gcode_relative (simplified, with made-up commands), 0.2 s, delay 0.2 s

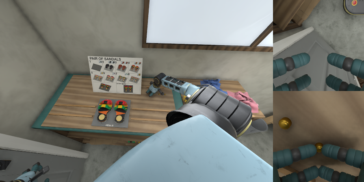R 413 -477 859, 21 0 -98, -2 100 0, 6, tips 19 -10 108, 19 12 108, -19 6 108, -19 -7 108. L 343 315 962, 17 0 -98, -98 0 -17, 22, tips 19 19 109, 19 -19 109, -19 -19 109, -19 19 109. Base. Head -40 53. Camera 108 -49 1565, 46 -39 -80, -64 -77 0

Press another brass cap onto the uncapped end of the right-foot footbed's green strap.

T1 G91 G1 X0.1 Y-0.1 Z6.5 A0.0 B0.0 C0.0 S0.0
T2 G91 G1 X0.0 Y0.0 Z0.0 A0.0 B0.0 C0.0 S21.3
